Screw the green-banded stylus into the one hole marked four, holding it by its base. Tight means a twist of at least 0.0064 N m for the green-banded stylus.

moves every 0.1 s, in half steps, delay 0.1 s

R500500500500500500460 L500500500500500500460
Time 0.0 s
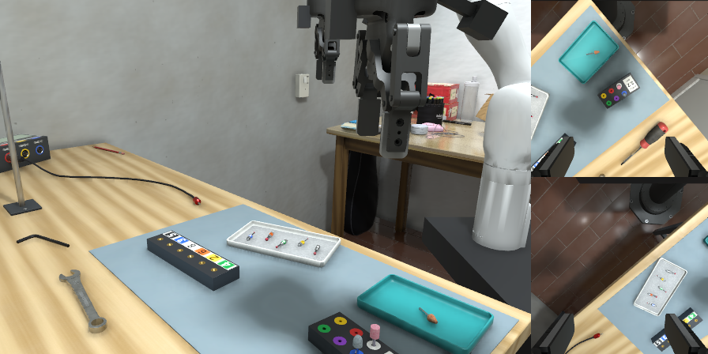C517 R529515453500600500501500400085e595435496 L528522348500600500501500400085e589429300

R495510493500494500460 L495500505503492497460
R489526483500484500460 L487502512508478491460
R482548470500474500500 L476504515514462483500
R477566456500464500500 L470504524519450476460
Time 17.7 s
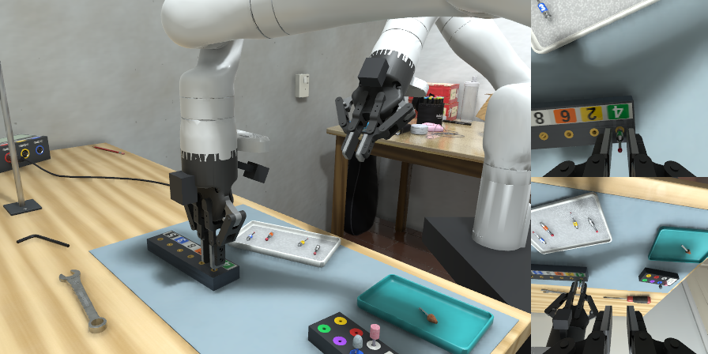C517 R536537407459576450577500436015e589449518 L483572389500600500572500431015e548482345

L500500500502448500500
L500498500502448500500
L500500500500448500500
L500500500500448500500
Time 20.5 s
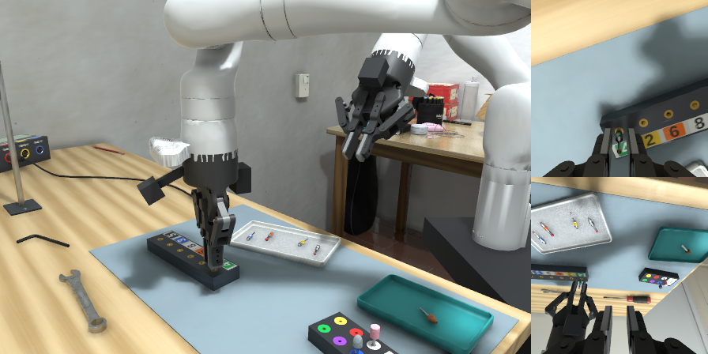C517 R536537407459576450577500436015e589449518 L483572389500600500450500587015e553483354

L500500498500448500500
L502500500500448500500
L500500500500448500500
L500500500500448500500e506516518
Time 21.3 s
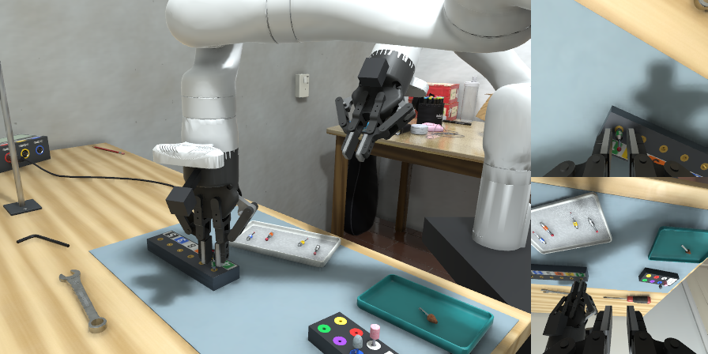C517 R536537407459576450577500436015e589449518 L483572389500600500403500523015e556487359

L500502500500450500500
L500498500500450500500
L500500500500450500500
L500500500500450500500
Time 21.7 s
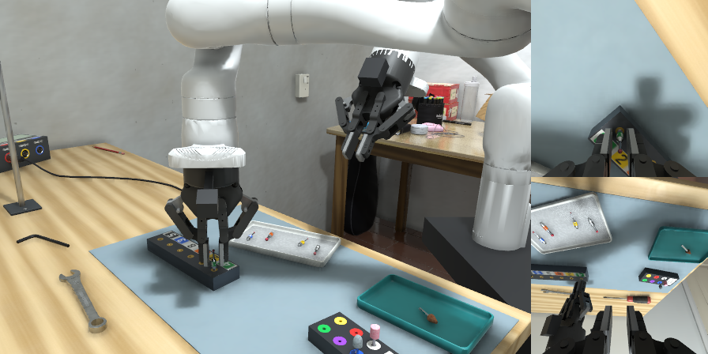C517 R536537407459576450577500436015e589449518 L483572389500600500401500484015e556487360

L500500500500448500500
L500500500500446500500e502514511
L500500500500446500500e506522518
L500502500500444500500e506526520
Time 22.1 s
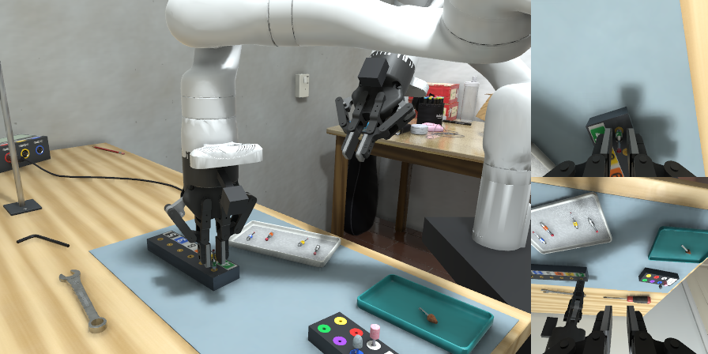C517 R536537407459576450577500436015e589449518 L483572389500600500416500446015e557490362

L500502500500448500500e505524515
L500500500500470500500e502514509
Le502506502
hold
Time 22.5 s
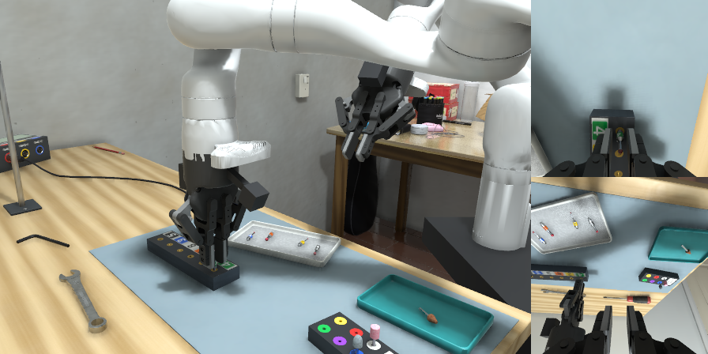C517 R536537407459576450577500436015e589449518 L483572389500600499432499427015e558493365

L498500498502502500485
hold
L500500500500500500500
hold
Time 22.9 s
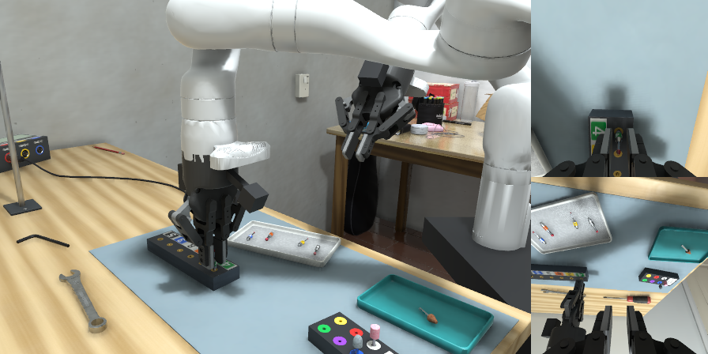C517 R536537407459576450577500436015e589449518 L483572389500600500432500427012e558493365

hold
hold
L500502500500506500500
L500502500500526500500e494490491
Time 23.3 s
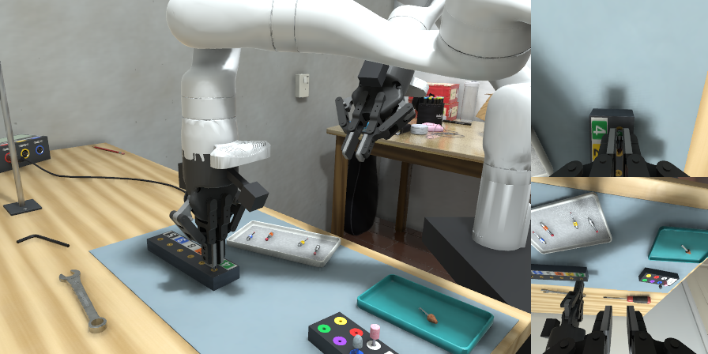C517 R536537407459576450577500436015e589449518 L483572389500600500430500428006e558493365

L500502500500548500500e492480482
L500502500500556500500e490478479
L500502500500556500500e490478478
L500502500500558500500e488478477
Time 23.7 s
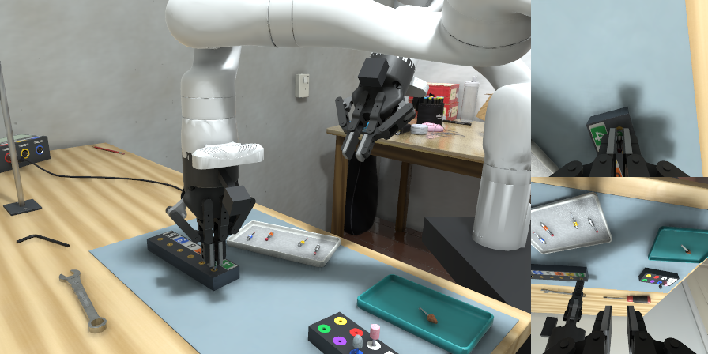C517 R536537407459576450577500436015e589449518 L483572389500600500408500461006e556488360

L500502500500558500500e489480475
L500502500500558500500e487482475
L500502500500558498500e485484472
L500502500500560498500e483486472
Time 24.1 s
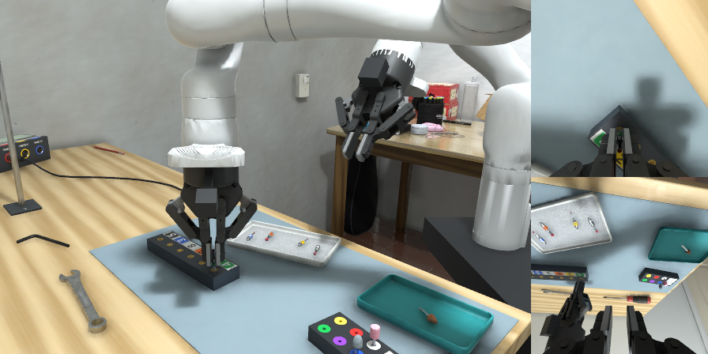C517 R536537407459576450577500436015e589449518 L483572389500600499400500506006e553484355

L500502500500562500500e485486472
L500502500502560500500e485486472
L500502500502554498500e483490472
L500502500500552500500e481496472
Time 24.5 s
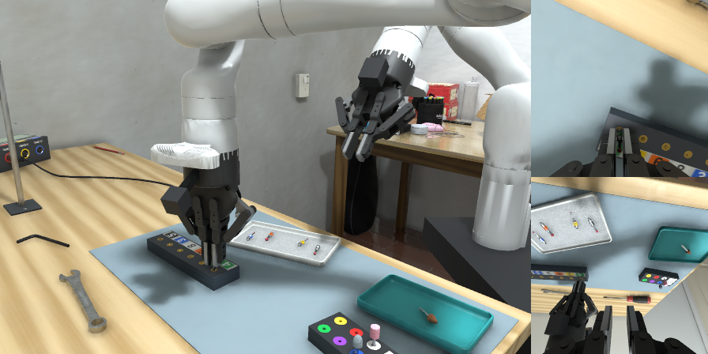C517 R536537407459576450577500436015e589449518 L483572389500600500413500550006e550482349

L500502500500552500500e485496476
L500502500500552500500e489498483
L500502500500552498500e492500488
L500502500500552500500e495500493
